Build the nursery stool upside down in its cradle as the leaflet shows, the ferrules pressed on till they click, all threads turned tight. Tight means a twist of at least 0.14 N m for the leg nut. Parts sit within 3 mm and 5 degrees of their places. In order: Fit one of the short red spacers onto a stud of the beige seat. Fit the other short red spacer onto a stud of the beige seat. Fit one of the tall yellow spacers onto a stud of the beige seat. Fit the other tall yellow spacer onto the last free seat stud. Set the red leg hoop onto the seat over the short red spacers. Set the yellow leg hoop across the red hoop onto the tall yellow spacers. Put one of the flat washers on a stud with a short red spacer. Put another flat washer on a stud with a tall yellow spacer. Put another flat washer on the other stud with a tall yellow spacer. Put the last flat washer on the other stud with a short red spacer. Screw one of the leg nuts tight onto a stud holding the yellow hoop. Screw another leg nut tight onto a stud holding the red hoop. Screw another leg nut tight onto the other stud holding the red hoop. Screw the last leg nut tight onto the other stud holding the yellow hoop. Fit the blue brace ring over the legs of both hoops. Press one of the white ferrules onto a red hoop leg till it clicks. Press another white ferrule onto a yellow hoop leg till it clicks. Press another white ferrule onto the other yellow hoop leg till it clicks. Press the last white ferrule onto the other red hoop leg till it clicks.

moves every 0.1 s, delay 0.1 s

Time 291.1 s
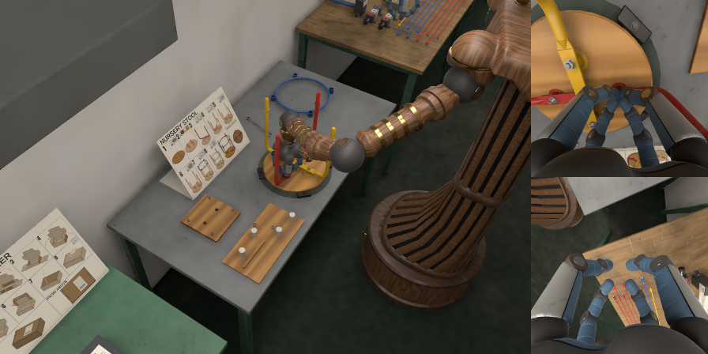C549 R665796771500600500513500599040t500470679i530500679m500530679r471500678e769739762 L527878592500600500500500400008t500514680i514500678m501486681r487500680e567764506

L501503499500548499500t500498499i498500500m499503497r501500499
L501503499500548499500t500497499i497500500m499504496r501499498e494489507
L501503498500547500500t500496499i496499499m499504496
L501500499500532500500t500495498i495500499m499505496r502498497
L501496499500511500500t500495498i494501497m500505497r504498497
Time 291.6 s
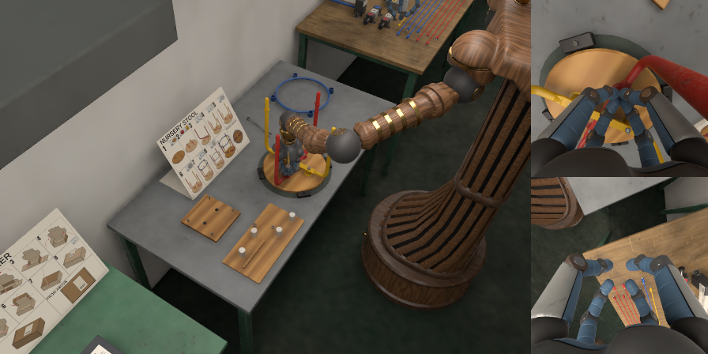C549 R665796771500600500513500599040t500470679i530500679m500530679r471500678e768739762 L527878592500600500421500438006t500513679i513499680m499487678r486500679e563757509

L501496499501486500500i493502496m501505499r505498498e500500500
L501498500501465500500t500501500i500501499m501499502r501500501e502506499
L501499500500456500500
L501499499500454500500
L500499499500453500500e505514497
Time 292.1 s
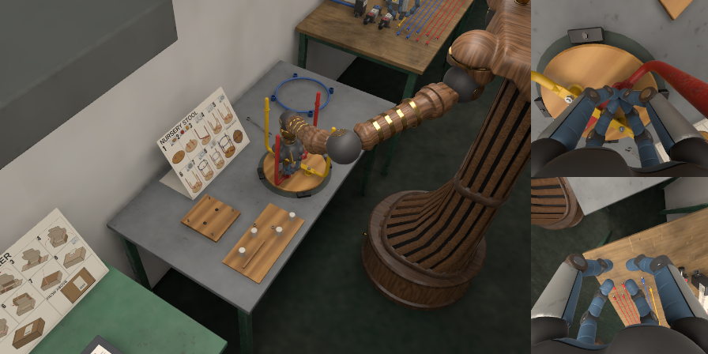C549 R665796771500600500513500599040t500470679i530500679m500530679r471500678e769739761 L527877592500600500447500415005t500512679i513500680m500487679r486500679e564758507

L501500499500453500500
L500500499500453500500e505515499
L500500500500453500500
L501500499500452500500e506516499
L501500500500451500500
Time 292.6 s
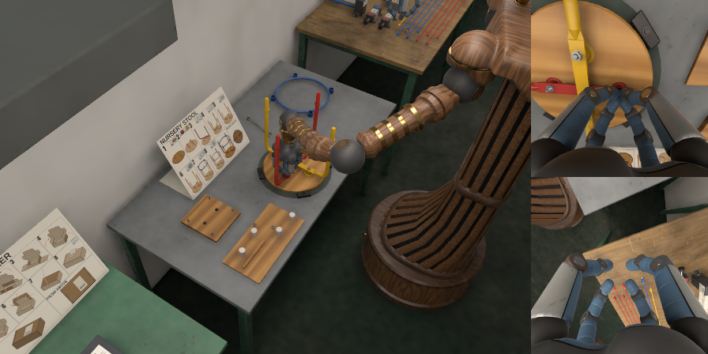C549 R665796771500600500513500599040t500470679i530500679m500530679r471500678e769739761 L527877592500600500534500406006t500513679i513500680m500487679r487500679e568766505

L501499499500451500500
L501499499500451500500e507518500
L501500499500452500500
L500500500500452501500e508519502
L501500500500451500500
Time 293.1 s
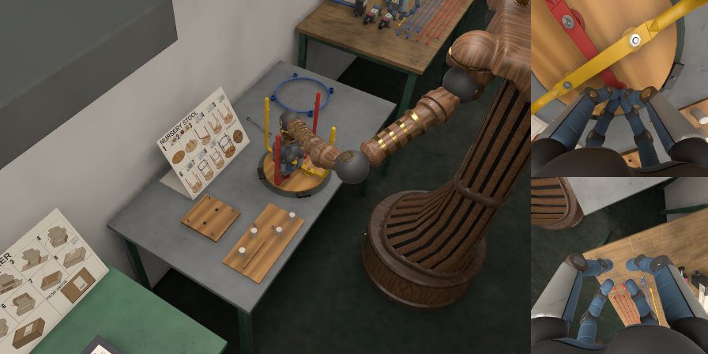C549 R665796771500600500513500599040t500470679i530500679m500530679r471500678e769739761 L527877592500600500596500473006t500513679i513500680m500487679r487500679e573776503

L501500499500456500500e508519503
L500504499500474500500
L500506500500497501500
L501504500500523501500
L501503499500542500500i498500499m500501500r502500499e489483504
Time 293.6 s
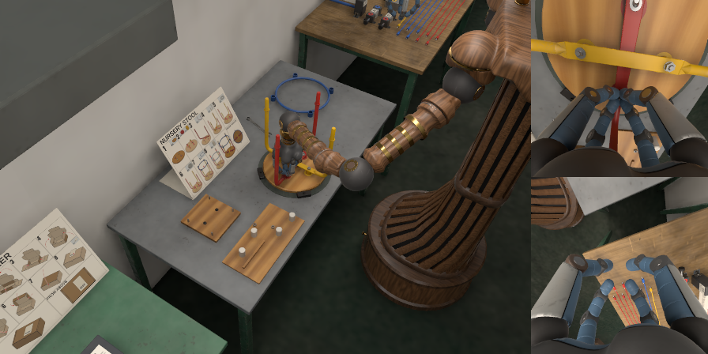C549 R665796771500600500513500599040t500470679i530500679m500530679r471500678e769739762 L527878592500600500595500531006t500513679i513500679m500487679r487500679e577784503

L500503499500549500500t500499500i497500498m501502500r503500499
L500503499500550500500t500498500i496501498m502504499r504500499e487480505
L501503499500550500500t500497499i495501498m502504498r505500498
L501503499500550500500t500496498m502505497r505499498e489482506
L501503499500550500500i494501498m502506497r505499497
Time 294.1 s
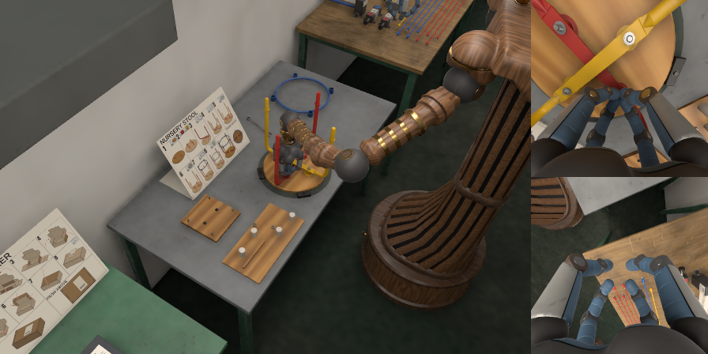C549 R665796771500600500513500599040t500470679i530500679m500530679r471500678e768739762 L527878592500600500585501447007t500513680i513500679m500487680r487500680e571773504

L501503499500550499500
L501503499500550499500e490485508
L501504499500549500500t500500499i500500499m499500500r500500499
L501504499500548500500i500500498e492487508
L501503499500548500500t500499499e492486508
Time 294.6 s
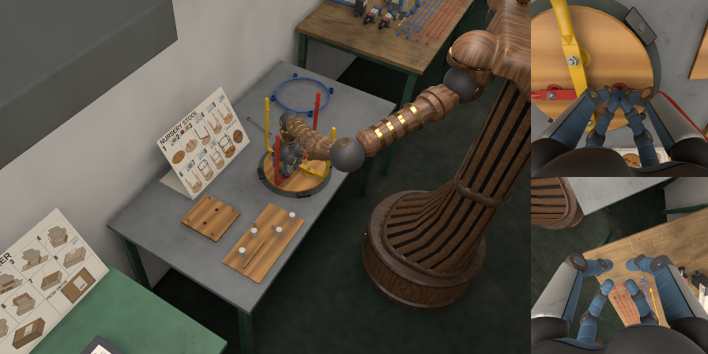C549 R665796771500600500513500599040t500470679i530500679m500530679r471500678e768739762 L527878592500600500507500400006t500513679i513500680m500487679r487500679e567764506

L500503499500548500500t500497499i499500498m500502499r502499500
L500502498500548500500t500496499i498500499m501503498r503498500
L501503498500548500500t500495499i496501500r504498500e494488507
L501501499500539500500
L501498499500520499500
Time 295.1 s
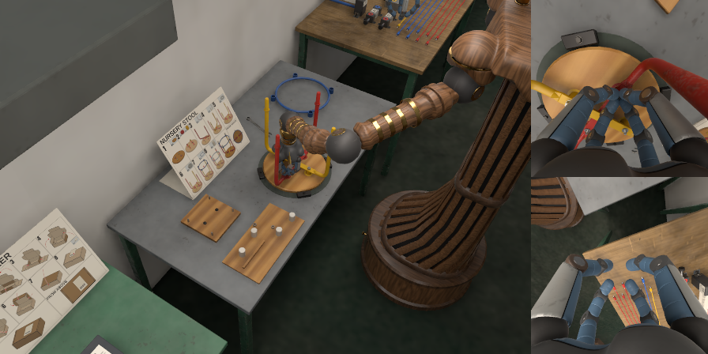C549 R665796771500600500513500599040t500470679i530500679m500530679r471500678e769739762 L527878592500600500426500433007t500512679i513499678m500486679r487500680e563756509

L501497499500497499500t500500499i499501500m500503500r501501498
L501497499500473500500t500501498i499501499r498502499
L501498499500458500500t500501499i500500499m500501500r500501498e504509496
L501499499500454500500r501500499
L501500500500453500500t500499500r501499500e504514499
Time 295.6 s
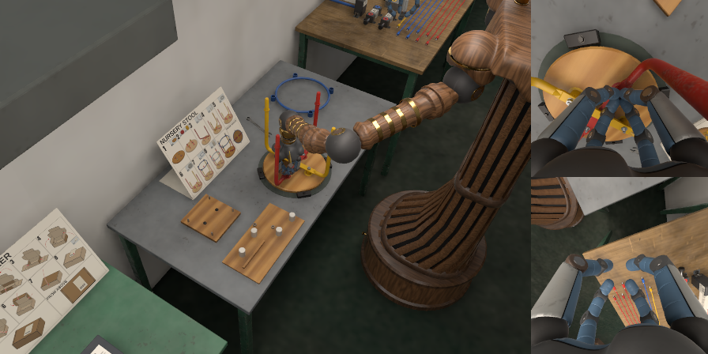C549 R665796771500600500513500599040t500470679i530500679m500530679r471500678e769739761 L527877592500600500441500419006t500514679i512501679m500488680r487501679e564757508

L501500499500453500500
L500500499500453500500t500499500e505514498
L501500499500453500500r501500500
L501499500500452501500i499500500
L501500499500452500500e506516499
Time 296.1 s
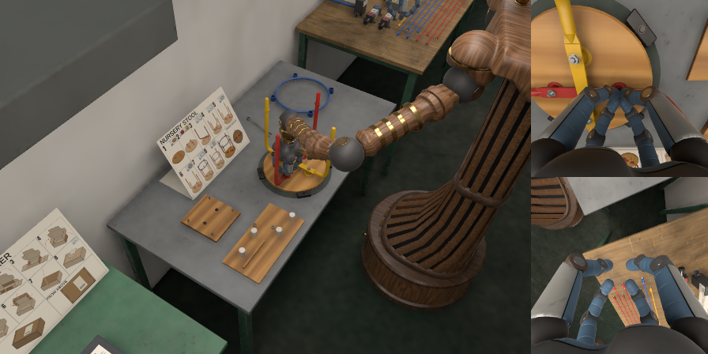C549 R665796771500600500513500599040t500470679i530500679m500530679r471500678e769739761 L527877592501600500528500404006t500513679i513500679m500487680r487500679e567764505

L500500500500452500500
L500500500500451500500e507517500
L501500499500451500500
L501499499500451500500
L501499499500451501500e508519501
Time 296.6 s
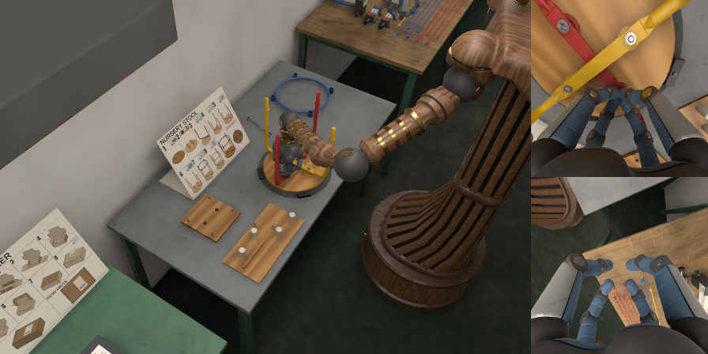C549 R665796771500600500513500599040t500470679i530500679m500530679r471500678e769739761 L527877592500600500594500466006t500513679i513500679m500487680r487500679e572774503

L501500500499452501500
L501503499500467500500
L500506499
L500505499500513500500e495495504
L501504499500535500500t500498500i499499499m500501499r502500499e489484504
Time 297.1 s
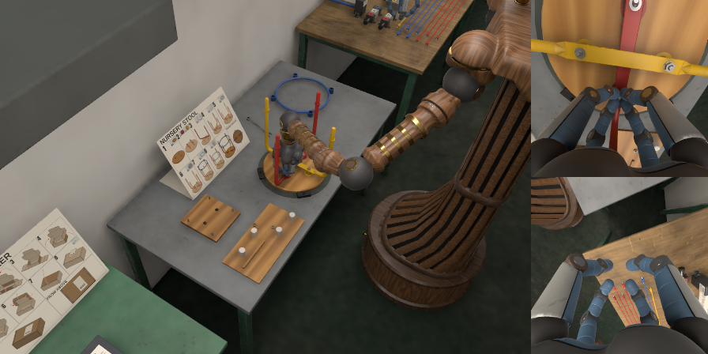C549 R665796771500600500513500599040t500470679i530500679m500530679r471500678e769739762 L527878592500600500594500533006t500513679i513501679m500487679r487500679e577783503

L501503499500547500500i498499499e488481504
L501503499500550500500t500497499i497499499m501502498r504499498
L500503499500550500500i495500498m501503498r504498498e489482505
L500503499500550500500t500497498i494501498m501504498r505498497
L500503499500550500500i494502498m502505498r506498497e489483507
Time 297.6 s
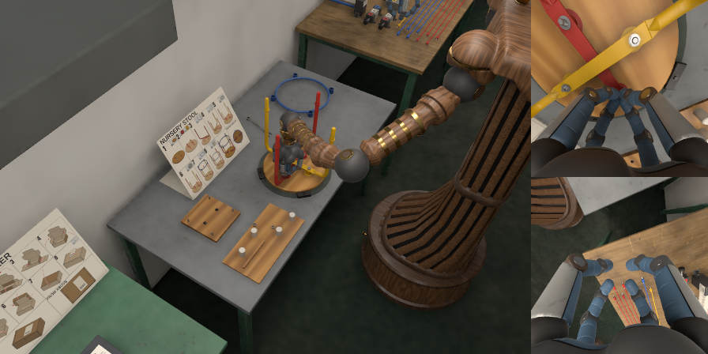C549 R665796771500600500513500599040t500470679i530500679m500530679r471500678e768739762 L527878592500600500589500454006t500512679i513499679m500487679r487500679e571773504

L501503499500550500500
L501503499500551500500e491485507
L501503499500550499500
L501503499500548499500e492487508
L501503499500548500500
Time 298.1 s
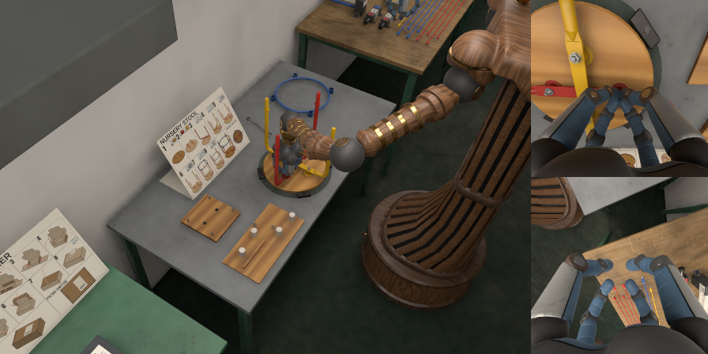C549 R665796771500600500513500599040t500470679i530500679m500530679r471500678e768739762 L527878592500600500514500401005t500512679i513500680m501488679r488499679e566763506

L501504499500548500500e493488508
L501503499500548500500e493488508
L501503499500548500500
L501503499500545500500e494491508
L501500499500528499500
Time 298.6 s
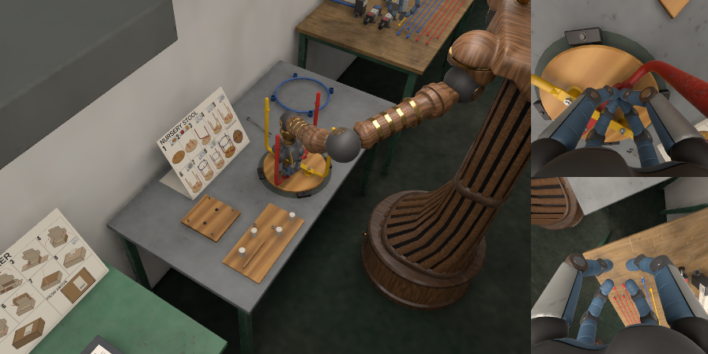C549 R665796771500600500513500599040t500470679i530500679m500530679r471500678e769739762 L527878592500600500431500428004t500512679i513500680m501488679r488499679e563756509

L501497499
L501497499500502500500t500501500i500500499m499499500r499501501
hold
Lm499500500
Lt500499500
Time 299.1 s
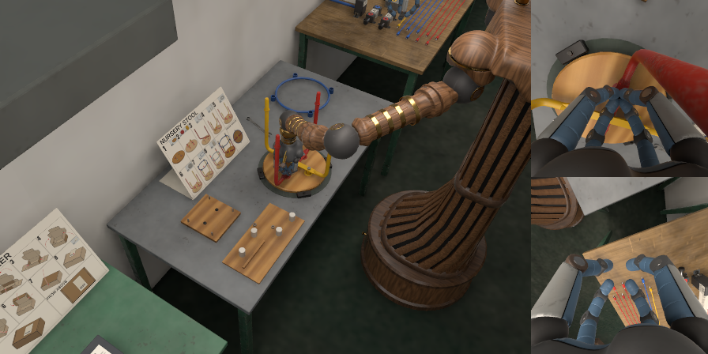C549 R665796771500600500513500599040t500470679i530500679m500530679r471500678e769739762 L527877592500600500415500447006t500513679i513501679m501487679r487500679e562753510

L500499499500497500500
L500499499500480500500
L500500499500462500500e503510498
L501500499500455500500
L500499500500453501500
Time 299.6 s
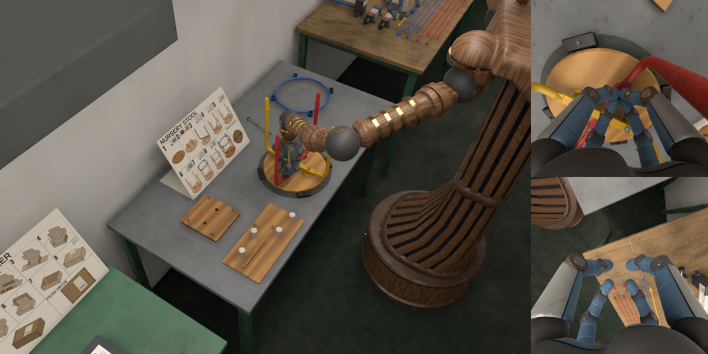C549 R665796771500600500513500599040t500470679i530500679m500530679r471500678e769739761 L527877592501600500435500424006t500513679i513500679m500487679r487500680e563755508

L501500500500453501500e505513497
L501500499500454500500
L501499500501453500500e505514498
L501500500500453500500
L500500500500454500500
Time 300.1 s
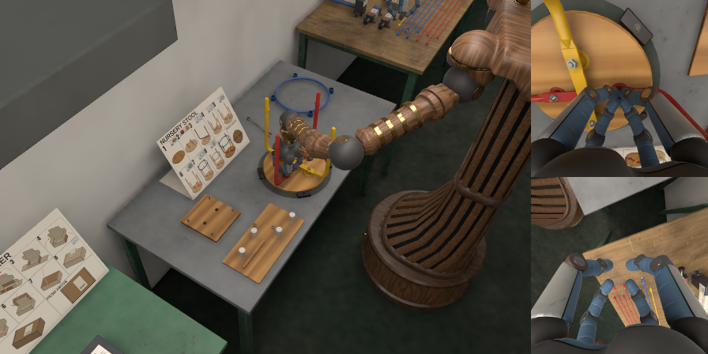C549 R665796771500600500513500599040t500470679i530500679m500530679r471500678e769739761 L527877592500600500520500402006t500513679i513500679m500487679r487500680e566763505

L501500499500453500500e506515498
L501499499500452500500
L501499499500451500500
L500500499500451500500e508518500
L500500499500451500500
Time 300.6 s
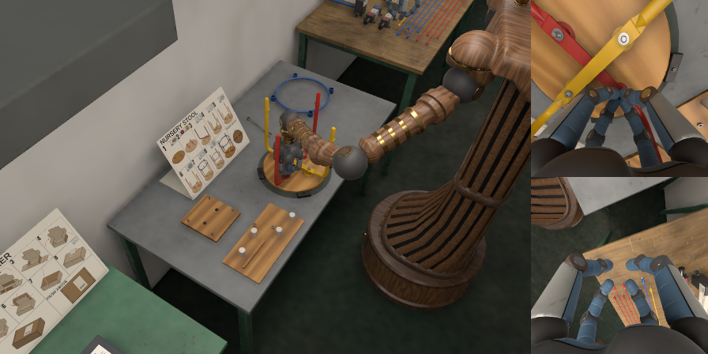C549 R665796771500600500513500599040t500470679i530500679m500530679r471500678e769739761 L527877592500600500590500457006t500513679i513500679m500487679r487500680e571772503

L500500500500451501500e508519501
L501501500500458501500
L501504499500477500500
L501506499500500500500
L501504500500525500500e493490504
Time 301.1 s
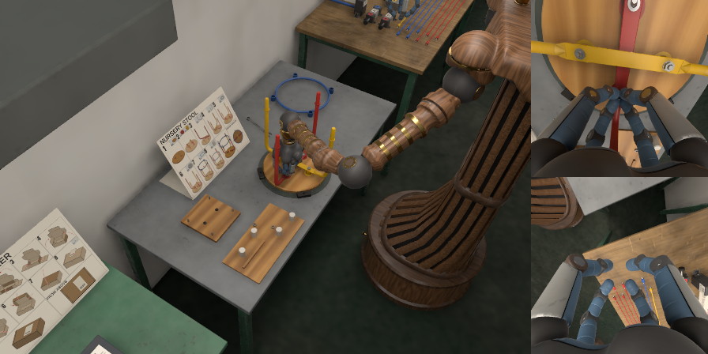C549 R665796771500600500513500599040t500470679i530500679m500530679r471500678e769739762 L527878592500600500594500533006t500513679i513500679m500487679r487500680e575781503

L501503499500542500500t500499499i498499499r501501499e488482505
L500503499500549500500t500498499i497499499m500503500r502501498
L500503499500550500500i496500499r503500497e489482505
L501503499500550500500t500497499i495500499m501504499r504500498
L501503499500551500500t500496498i495501499m503505498r505499498
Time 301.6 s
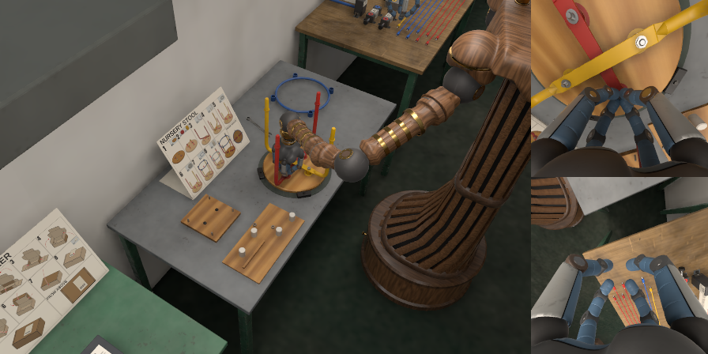C549 R665796771500600500513500599040t500470679i530500679m500530679r471500678e768739762 L527879592500600500593500462007t500513679i513499679m499487680r487501679e571772504

L501503499500550500500t500495498i495501498m504505497r505498499e490484507
L501503499500548500500
L501503498500548499500e491486508
L501504498500548499500t500500499i500500499m499499500r499500500
L500504499500548500500t500501500i501502498m495498501e492488509
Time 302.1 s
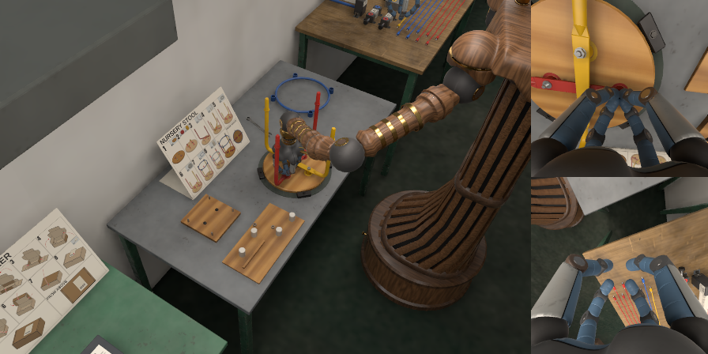C549 R665796771500600500513500599040t500470679i530500679m500530679r471500678e768739762 L527878592500600500525500403003t500511679i512499680m503489679r488500679e566763506

L501504499500548500500t500502500i503503499m493497500r498500500e492488510
L501503499500548500500i501504498m494498500r500498500e493489509
L501503499500548500500t500499500i499504499m496500500r501497499
L501501499500548500500t500497500i497502500m501503500r503496499
L501500499500539499500t500496499i493499499m507505499r506496498e495491507
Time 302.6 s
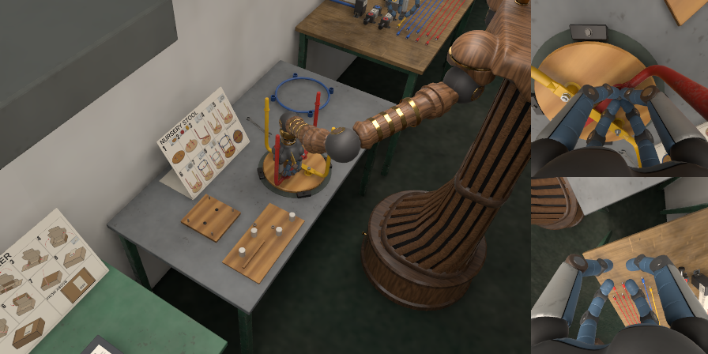C549 R665796771500600500513500599040t500470679i530500679m500530679r471500678e768739762 L527879592500600500439500421009t500514679i514502678m495486679r485500680e563756509

L501497499500520499500t500498499i497496501m508503499r502500499
L501495499500497500500t500497498i497494500m511505498r503500499e504507495
L501497499500473500500t500496497i497494499m510506496r503502499e510523490
L501499499500458500500t500499499i498498499m502503498r501501500
L501500499500454500500i498500499m498502499
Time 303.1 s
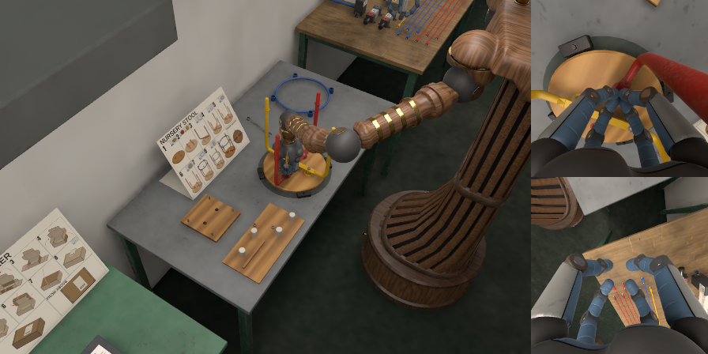C549 R665796771500600500513500599040t500470679i530500679m500530679r471500678e769739762 L527877592501600500427500431005t500512678i513499680m504487680r488499679e564758507

L500500500500453501500t500501500i498501499m497501499r500501500e506515497
L501500500500452501500m498501499
L501499500500452500500i499500499e506515498
L501499499500452500500m499501500
L500500499500451500500t500499500e507517499
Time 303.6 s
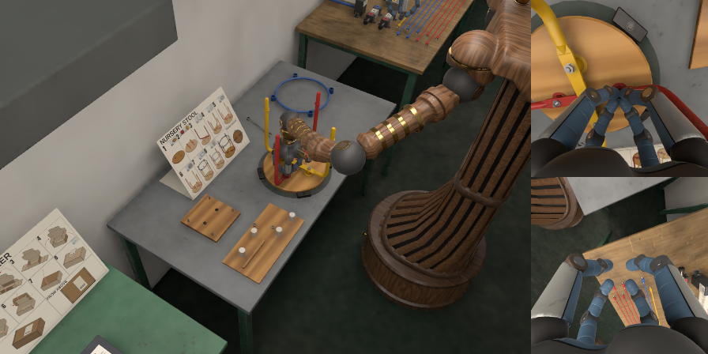C549 R665796771500600500513500599040t500470679i530500679m500530679r471500678e769739761 L527877592500600500511500401007t500513679i513500680m501487679r488500679e568767504

L501500500500451500500
L500500499500451500500
L501500499500451500500e508519501
L501500499500452500500
L500499500500452501500e509519502
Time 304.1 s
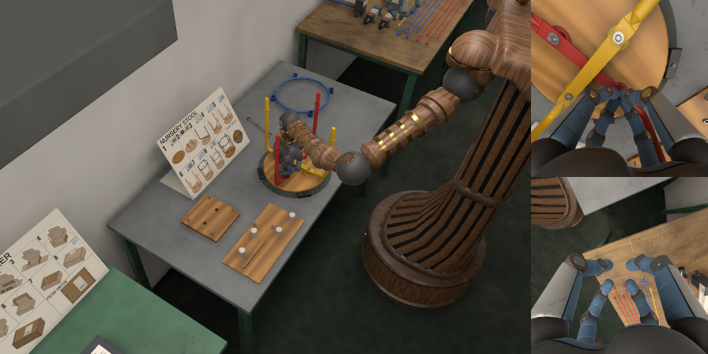C549 R665796771500600500513500599040t500470679i530500679m500530679r471500678e769739761 L527878592500600500587500451006t500513679i513500680m500487679r487500679e573777503

L501500500500451500500
L501500499500452500500e510521504
L501503499500468500500
L501506500500490501500
L501505500500516501500i499500499
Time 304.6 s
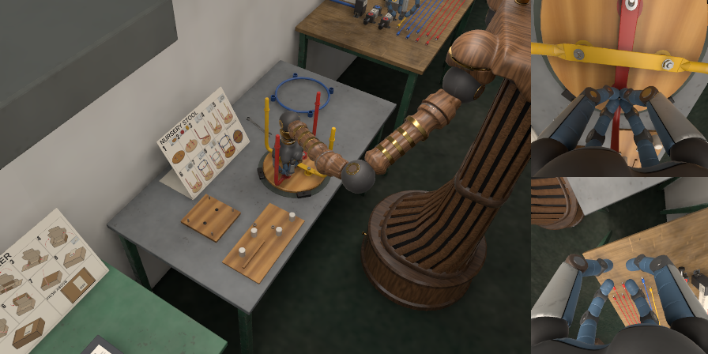C549 R665796771500600500513500599040t500470679i530500679m500530679r471500678e769739762 L527878592500600500595500532006t500513679i513500680m500487679r487500679e579788503

L501503499500538500500i498500498m500502499r501500499e488484502
L500503499500548500500t500499500i497501498m500503498r502500499
L500503499500550500500t500498500i496502498m501504498r503499498e486479503
L501503499500550500500t500497500i495503498m502504498r504498498
L501503499500550500500t500496499m504504498r505497498
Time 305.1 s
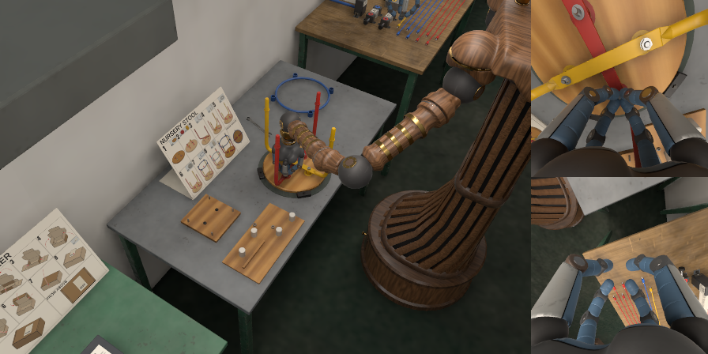C549 R665796771500600500513500599040t500470679i530500679m500530679r471500678e768739762 L527879592500600500595501469007t500513680i513499679m498487679r487501679e575780503

L501503499500550499500t500494497i495504499m506505497r505496498e488480506
L500503499500550499500
L500503499500550500500t500499498i501500500m499500500r501499499
L501503499500550500500i500497499m496499502r501501499e490484507
L500503499500550500500t500499498i501496499m494498503r502503499
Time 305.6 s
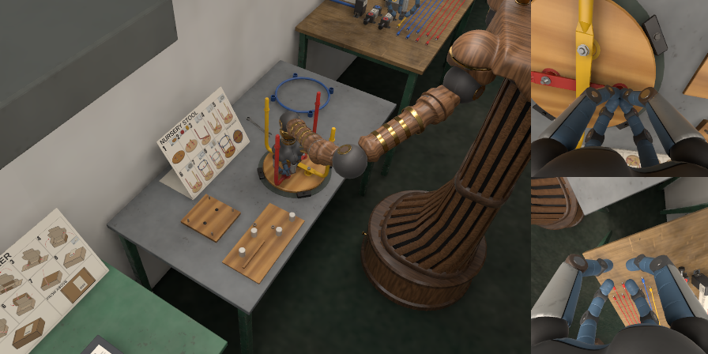C549 R666796771500600500513500599040t500470679i530500679m500530679r471500678e768739762 L527878592500600500531500405004t500512679i512502679m502489678r487498679e569769504

L500503498500550500500i500496499m494499502r503502499e492485506
L501503498500549500500t500497498i499497499m496501500
L501503499500548500500t500496499i497500499m500503498r503499499e492487508
L501503499500548500500
L501501498500542500500t500499501i499505501m507501499r500498500
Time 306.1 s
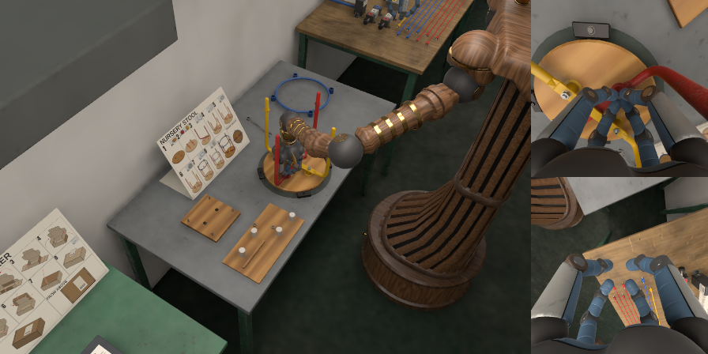C549 R665796771500600500513500599040t500470679i530500679m500530679r471500678e769739762 L527879592500600500442500418006t500513678i513496678m494487680r487502679e565760507

L501498499500524499500i499509501m510502498r501495500
L501496499500502499500i498512500m513503497r501493499
L501497499500477500500m511504496r502494499e500501501
L501498499500460500500i498500499m500501499r501500499
L501499499500454500500i499496499m494500501r500503500
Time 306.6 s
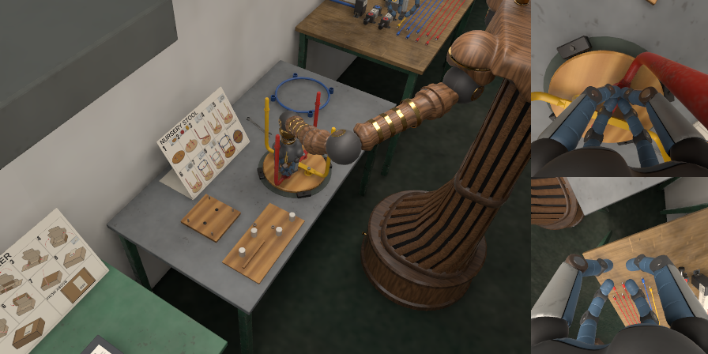C549 R665796771500600500513500599040t500470679i530500679m500530679r471500678e769739762 L527878592501600500425500433006t500514681i513505680m508489677r488496679e564758508

L501500499500453500500i499496499m492499501r499504500
L501500499500454500500i499497499m495500501e504514500
L500500500500454500500t500499499
L500499500500453500500
L501499499500452500500r501501500e506516499
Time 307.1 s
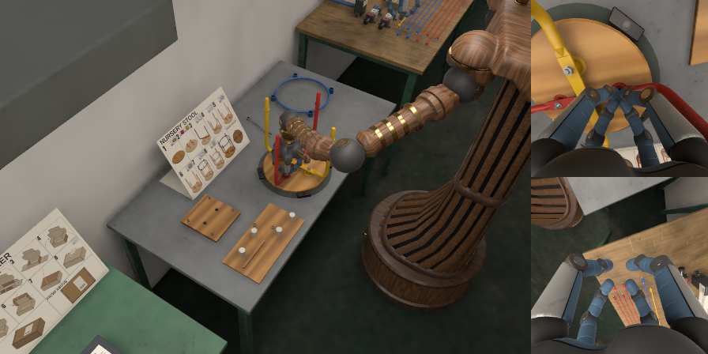C549 R665796771500600500513500599040t500470679i530500679m500530679r471500678e769739761 L527877592500600501505501400006t500513680i513500680m501487679r487499679e568765505

L501500499499456500500
L501500500500474500500
hold
hold
L501500499500497500500
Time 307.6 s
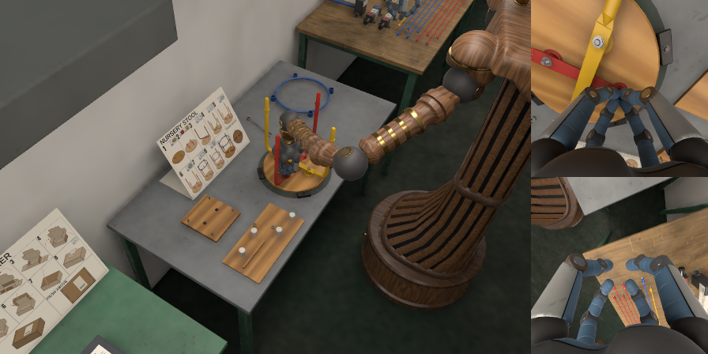C549 R665796771500600500513500599040t500470679i530500679m500530679r471500678e769739761 L527877592500600500561500421006t500513679i513500680m500487679r487500679e571772503

L501499499500479500500
L501499499500461500500e506514501
L500500499500453500500
L500500500500451501500e508520502
L501500500499451501500
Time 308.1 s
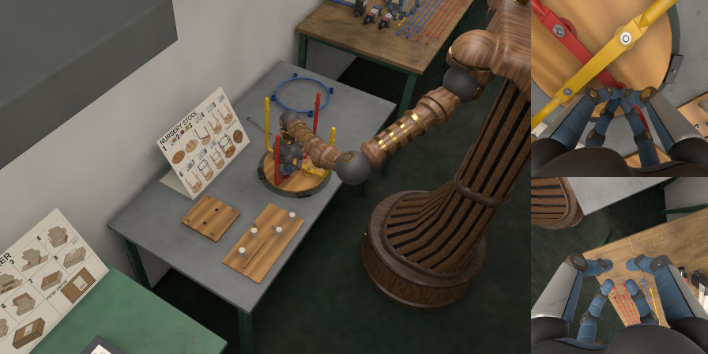C549 R665795771500600500513500599040t500470679i530500679m500530679r471500678e769739761 L527877592500600501592500460006t500513679i513500680m500487679r487500679e574777503

L501499499500451500500e509521504
L501501499500461500500
L500505499500481500500
L500506500500505500500
L501504500500529500500i498500499e491487502
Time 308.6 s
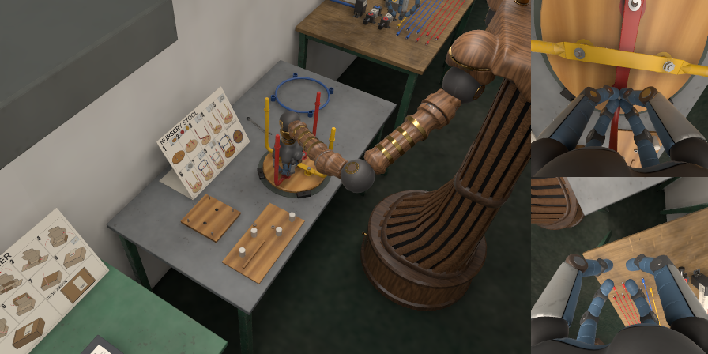C549 R665796771500600500513500599040t500470679i530500679m500530679r471500678e769739762 L527878592500600500594500533007t500513679i513500679m500487679r487500679e578787503

L501503499500545500500t500498499m500502499e487480502
L501503499500551500500i497501498m500503498r502499500
L501503499500551500500t500497498m501504497r503498499e488480503
L501503498500551500500t500496497i496503498m503505497r504497499
L500503499500551500500t500495497i496504498m505506497r506496497e489481505
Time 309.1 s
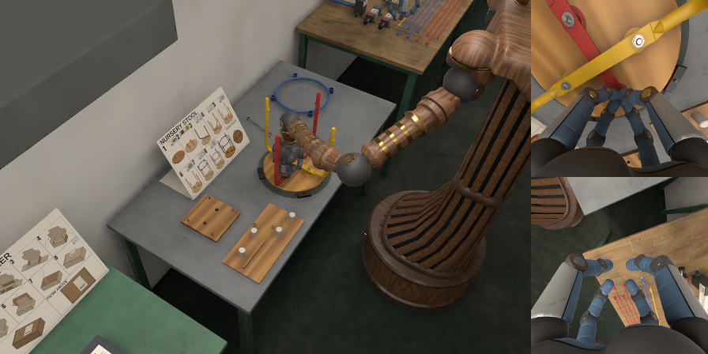C549 R665796771500600500513500599040t500470679i530500679m500530679r471500678e768739762 L527879592500600500591500458007t500513679i513499679m498487679r486501680e573777504

L501502499500550499500
L501500499500541499500
L501495499500521500500e495489501
L501490499500506500500t500502502i500498501m497498502r501502499e496490500
L501487499
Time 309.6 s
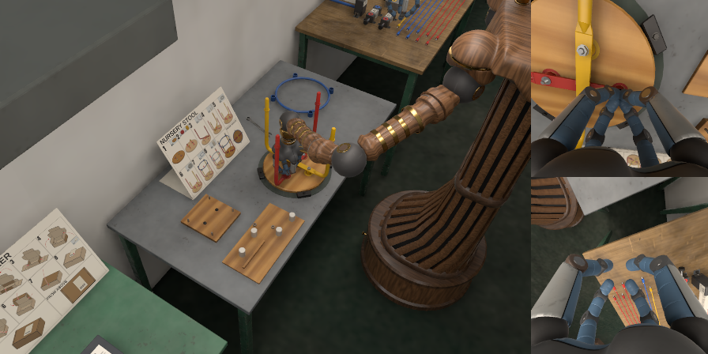C549 R665796771500600500513500599040t500470679i530500679m500530679r471500678e769739762 L527878592500600500538500407002t500511678i512502678m502489678r488498679e569768504

L501488499t500501501i500499500m498499501r500502500
Li499500499
Lm500501499
hold
hold
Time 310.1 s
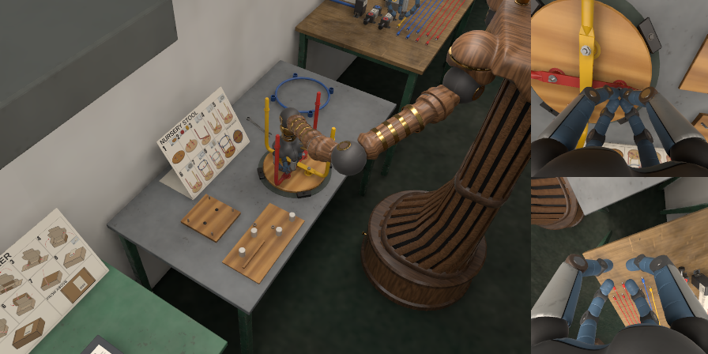C549 R665796771500600500513500599040t500470679i530500679m500530679r471500678e769739761 L527874592500600500537500407006t500513680i513500679m500487679r487500680e568766504

L500499499t500519498i557500511m500496484r443500510
Lt500523489i621500488m500495484r379500488
Lt500517484i621500473r379500473
Lt500506487i577500467m500495497
Lt500497494
